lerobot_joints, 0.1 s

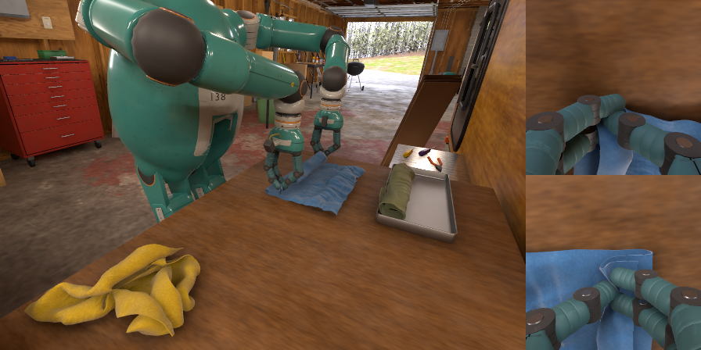R joints 81 41 -84 111 76 -78 -92, 366 -63 829, -1 0 -100, -100 1 1, 0, tips 0 -6 144, 12 6 145, -12 4 145. L joints 77 64 -86 118 -103 70 72, 376 201 828, 0 -1 -100, 100 -1 0, 0, tips 0 -1 141, 12 1 143, -12 -2 144. Torso joints 482. Base. Camera 653 -637 1138, -47 78 -41, 85 53 3
{"right_j1.pos": 80.8, "right_j2.pos": 41.1, "right_j3.pos": -83.5, "right_j4.pos": 110.5, "right_j5.pos": 76.3, "right_j6.pos": -77.9, "right_j7.pos": -92.1, "right_grip.pos": 0, "right_thumb_x.pos": 0.0, "right_thumb_y.pos": -6.4, "right_thumb_z.pos": 144.0, "right_index_x.pos": 11.5, "right_index_y.pos": 6.1, "right_index_z.pos": 145.3, "right_middle_x.pos": -11.5, "right_middle_y.pos": 4.2, "right_middle_z.pos": 144.9, "left_j1.pos": 77.2, "left_j2.pos": 64.2, "left_j3.pos": -86.0, "left_j4.pos": 118.0, "left_j5.pos": -103.0, "left_j6.pos": 69.8, "left_j7.pos": 72.2, "left_grip.pos": 0, "left_thumb_x.pos": 0.0, "left_thumb_y.pos": -0.9, "left_thumb_z.pos": 141.5, "left_index_x.pos": 11.5, "left_index_y.pos": 1.0, "left_index_z.pos": 143.0, "left_middle_x.pos": -11.5, "left_middle_y.pos": -2.4, "left_middle_z.pos": 144.4, "t1.pos": 481.5, "forward.pos": 0.0, "left.pos": 0.0, "turn_left.pos": 0.0}

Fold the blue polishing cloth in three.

{"right_j1.pos": 80.8, "right_j2.pos": 41.1, "right_j3.pos": -83.5, "right_j4.pos": 110.5, "right_j5.pos": 76.3, "right_j6.pos": -77.9, "right_j7.pos": -92.0, "right_grip.pos": 16, "right_thumb_x.pos": 0.0, "right_thumb_y.pos": -19.8, "right_thumb_z.pos": 145.5, "right_index_x.pos": 11.5, "right_index_y.pos": 18.9, "right_index_z.pos": 146.8, "right_middle_x.pos": -11.5, "right_middle_y.pos": 19.2, "right_middle_z.pos": 147.1, "left_j1.pos": 77.2, "left_j2.pos": 64.2, "left_j3.pos": -86.0, "left_j4.pos": 118.0, "left_j5.pos": -102.9, "left_j6.pos": 69.8, "left_j7.pos": 72.2, "left_grip.pos": 16, "left_thumb_x.pos": 0.0, "left_thumb_y.pos": 21.7, "left_thumb_z.pos": 145.6, "left_index_x.pos": 11.5, "left_index_y.pos": -16.0, "left_index_z.pos": 146.5, "left_middle_x.pos": -11.5, "left_middle_y.pos": -19.8, "left_middle_z.pos": 146.6, "t1.pos": 481.5, "forward.pos": 0.0, "left.pos": 0.0, "turn_left.pos": 0.0}
